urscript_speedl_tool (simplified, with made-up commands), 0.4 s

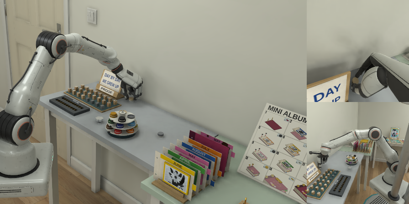R -60 770 1794, 0 98 20, 100 0 0, 11, tips 21 42 178, 22 88 179, 9 62 105, -14 57 94, -30 55 85. Base. Camera 1595, 3 40 91, 100 -8 0

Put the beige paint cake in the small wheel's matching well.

speedl(in_tool([-0.075, -0.009, -0.095, 0.02, 0.00, -0.08]), a=5)
rq_move(255)
set_thumb([0.002, 0.011, -0.006])
set_index([0.001, -0.012, -0.006])
set_middle([0.001, -0.001, -0.016])
set_ring([0.000, 0.001, -0.016])
set_little([0.002, 0.003, -0.016])
set_base([0.000, 0.000, 0.000])
